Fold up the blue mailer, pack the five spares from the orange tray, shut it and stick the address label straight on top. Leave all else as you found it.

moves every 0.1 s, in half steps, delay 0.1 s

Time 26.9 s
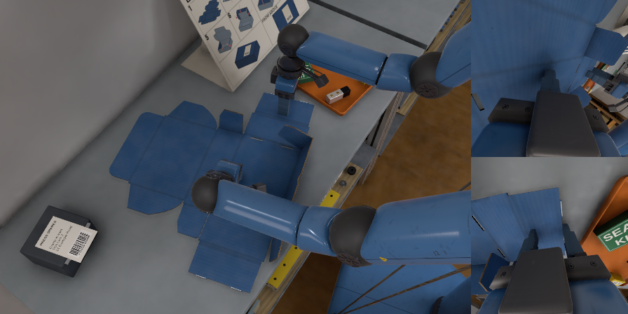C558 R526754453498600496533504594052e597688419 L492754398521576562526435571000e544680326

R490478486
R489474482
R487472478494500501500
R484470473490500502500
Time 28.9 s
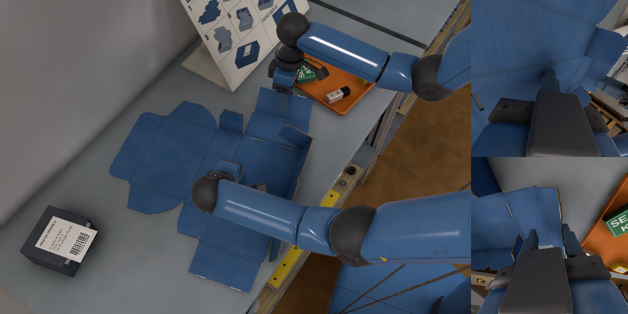C558 R522741442497600493533508594050e597689415 L492754398521575562526434571000e544680326

R488504484512500498460
R498504512505500505460
R503506523501500506460
R501506520501500506472
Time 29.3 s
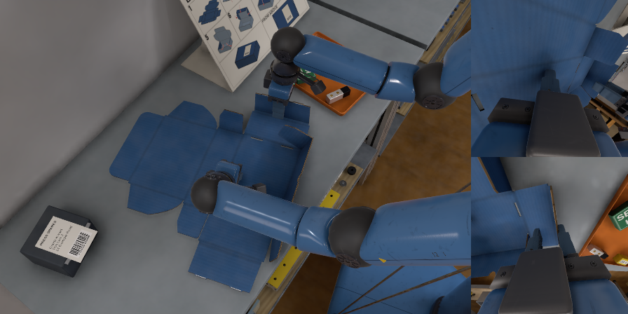C558 R521740440496600502534499594021e598690413 L492754398521575562526434571000e544680326

R498504512
R495504503
hold
hold
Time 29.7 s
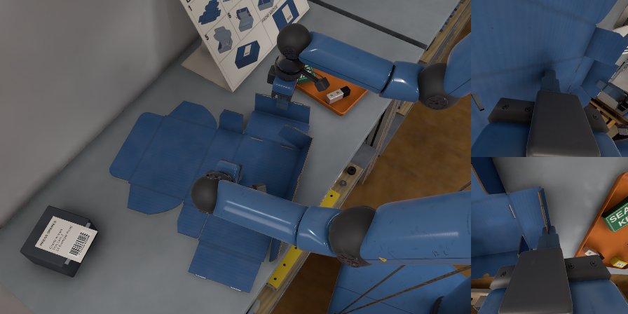C558 R522740442494600503534499594002e600690413 L492754398521575562526434571000e544680326

hold
R493496495504500501500
R491486493508500501500
R489482490510500501500
R490480488512498504500
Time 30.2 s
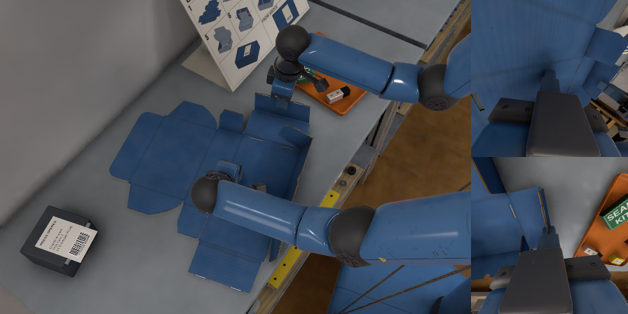C558 R522738441496600508534494594002e599690412 L492754398522575562526434571000e544680326

R487476482518498505500
R485472476521498505500
R482468469521496505500
R481472463521496505500
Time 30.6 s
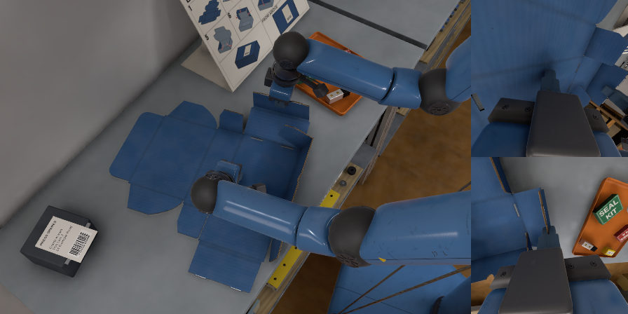C558 R520730436496597525533478592002e598690408 L492754398522575562526434571000e544680326

R480476459523496506500
R480482457523494506500
R479488454521494505500
R479494452521494505500
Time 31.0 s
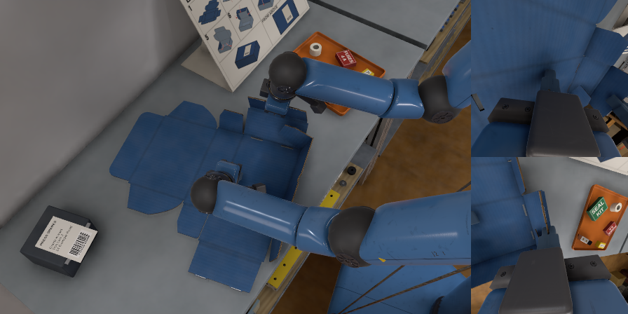C558 R517725428495591541531463587002e596689402 L492754398522575562526434571000e544680326

R479500452519494505500
R481504455518494505500
R488506472512494504500
R495506491503496505540
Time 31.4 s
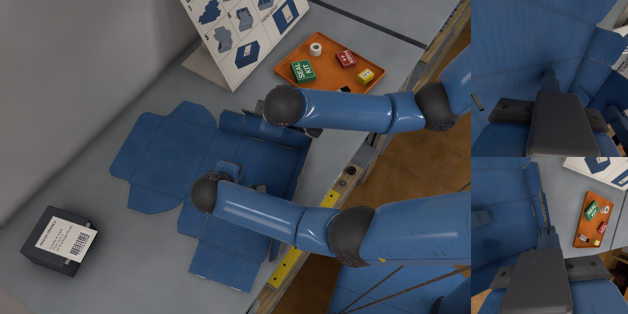C558 R513724418494584554529450581002e594688397 L492754398522575562526434571000e544680326

R498506500499498504540
R498506500498498502540
R498506500498498502540
R498506502499498504540
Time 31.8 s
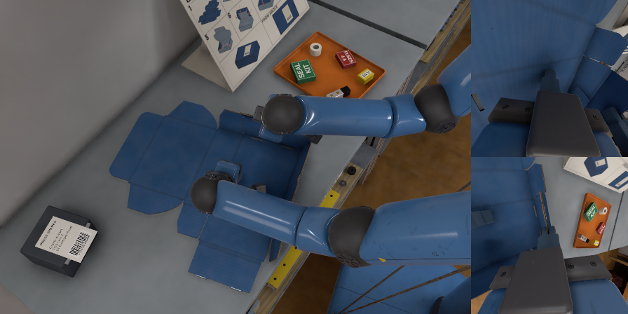C558 R513724417493584554529450581022e595689397 L492754398522575562526434571000e544680326

R493504503500500502528
hold
hold
R494500499 L506534501
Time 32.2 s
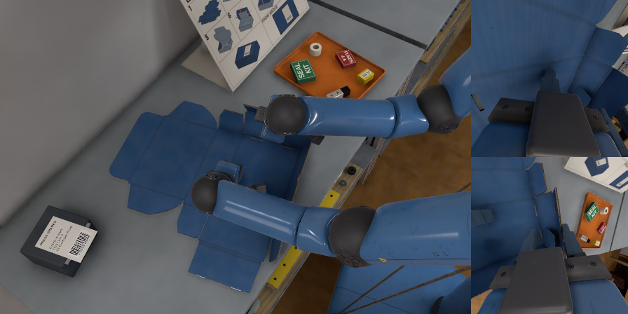C558 R513724417492583554529450581050e595689397 L492754398521575562526434571000e544680326

R495476481498500500500 L504518501496500499500
R493460465496500501500 L499498496498500500500
R484488471485500506500 L489470482496500501500
R478530487474500510500 L475442464489500506540
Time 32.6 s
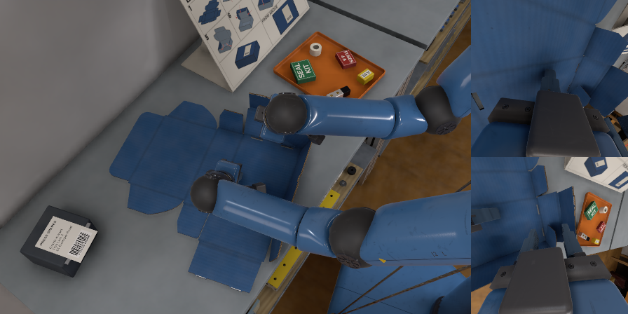C558 R512719412490585552530453583050e594689396 L492753397522576562526435571000e546682325

R475550494472500512500 L461442448478500509540
R475554494472498514500 L453462438468500509540
R472558496470498514500 L445472437466500511540
R470560498470500514500 L441480435464500513540
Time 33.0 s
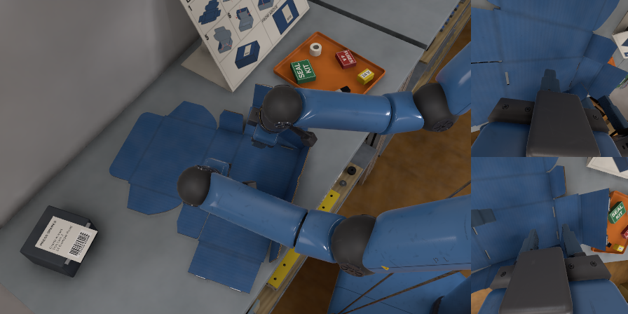C558 R506730410482593532533475591050e595689400 L483742386516587547530450582012e544681323

R470560496470500514500 L441494433464500513540
R474560496472498512500 L446506431466500511527
R482570497482500509500 L450518432466500511500
R490576499491500505500 L455532437466500511500
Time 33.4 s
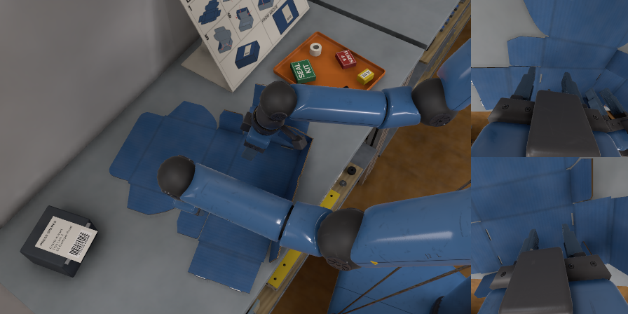C558 R500743410474596512534497594050e595689403 L471741371508597523533476591061e538677325

R498556500 L470552457476500509500
R500530500 L485566480489500504500
R500520500 L495554491
R500518500 L498528498498500502500
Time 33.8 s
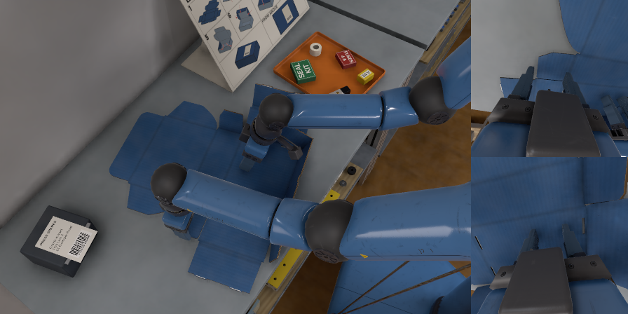C558 R499753409473596510534500594050e595689403 L465753363503600509533491594061e533673327

R502526500 L500512502
R500532500 L499508506
R500534500 L502508516
L506508527
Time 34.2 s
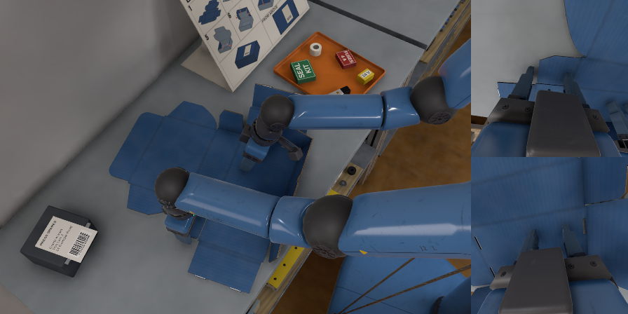C558 R499753409472595510534500594050e594688403 L466754363502600508534492594061e533672328

L503508523
hold
hold
L500494512
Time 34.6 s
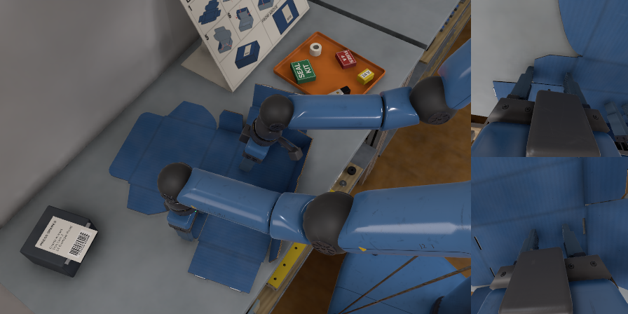C558 R499753409472595510534500594050e594689403 L466754365502600506533493594063e533672329

L498480512
L500474514
L501472518505500497500
L504468525507500497500
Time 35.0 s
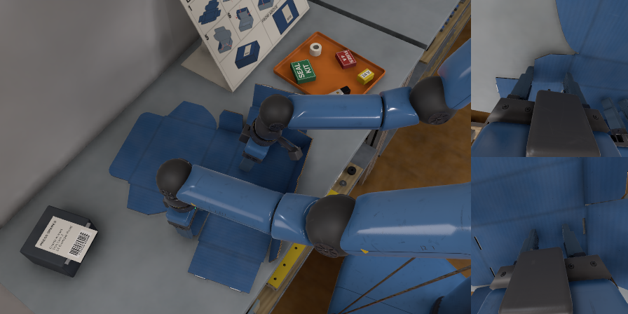C558 R499753409472595510534500594050e594689403 L467749366502600507533493594062e535674328

L507464533511500496500
L511464546515500494500
L516466557517500492500
L518478565517502492500
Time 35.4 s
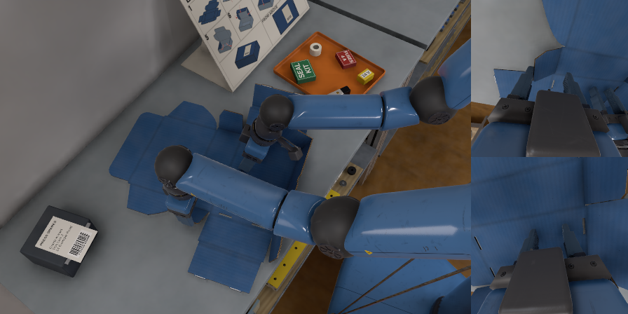C558 R499753409472595510534500594050e594689403 L469738373504599514533485593062e537675329

L520494568517502492500
L518512567515500492500
L518530565513500494500
L514550557507500497500
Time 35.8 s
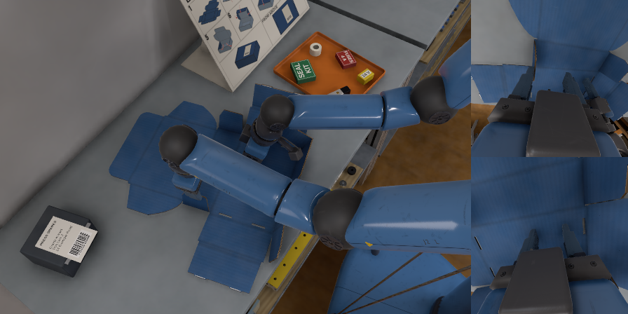C558 R499753409471595510534500594050e594688403 L475735388508597523532476591059e537673333

L510566544498500500500
L503560535496500501500
L502556525496502501500
R499536506 L500536514498502502500
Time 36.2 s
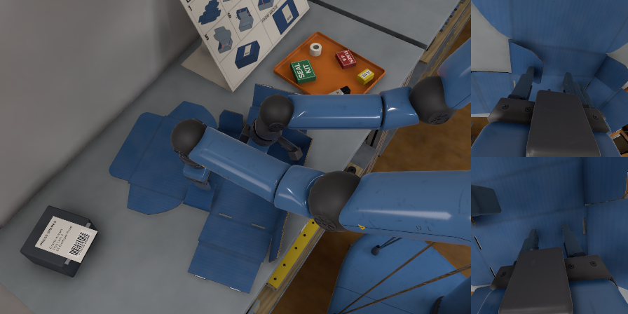C558 R499753409472596510534500594050e594689403 L477747394508598520532478592061e534668340

R499536510 L497508506
L492470497499504504500
L489436492499508508500
L489422480497510510500
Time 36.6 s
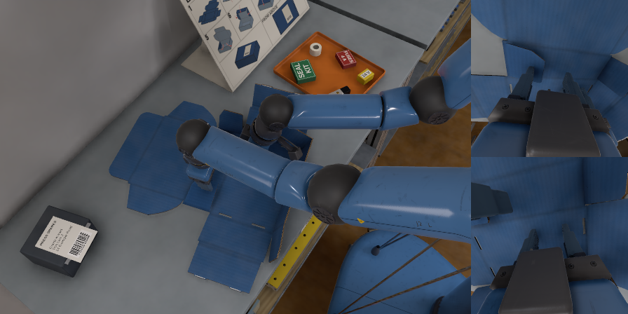C558 R499753409472596510534500594050e594688403 L477742394504598519537481591061e538672338

L486420459497510510500
L493432436498512512460
L509456416496514512460
L528482409496512512460
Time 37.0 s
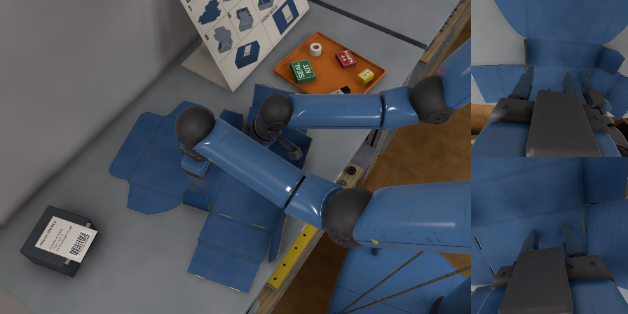C558 R499753409472596510534500594050e594688403 L477727383497598518545486588061e546681328

L547500414497512510500
L557510416497512510460
L559512416497512510461
L565514419497512510500
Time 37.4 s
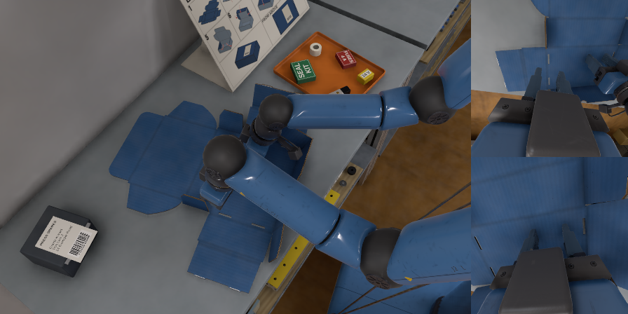C558 R499753409472596510534500594050e594688403 L489726363489598517554491584021e564691315

L570512428496512512500
L578510439496512512500
L588510455495512509500
L594510468497512510500
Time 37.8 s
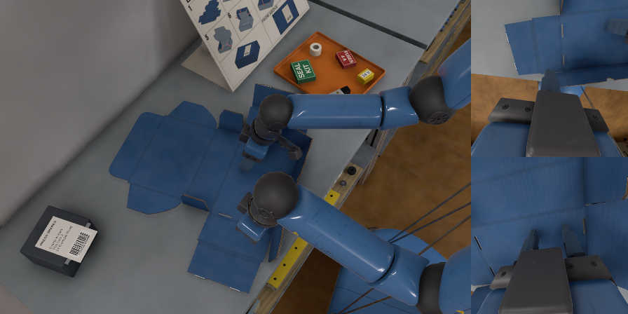C558 R499753409472596510534500594050e594688403 L507727347481597516562499578000e588695303

L597508476496512512500
L578530481497510510500
L544568490497506504500
L504588503500502500500
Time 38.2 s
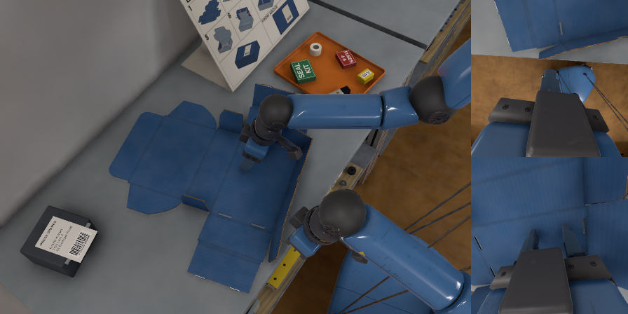C558 R499753409472596510534500594050e594688403 L527732341475595516568506573000e607692290

L467586515500502500500
L446570520
L438552519498506500500
L437528517496512501500
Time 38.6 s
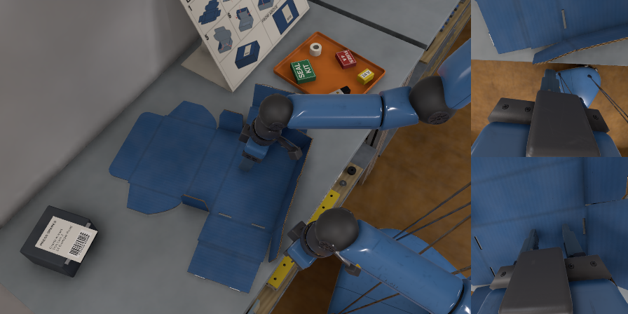C558 R499753409472596510534500594050e594688403 L520749344474595516569506572000e601694294

L437506515495518503500
L440492521496524501500
L442486536496528499500
L449488555498532498500
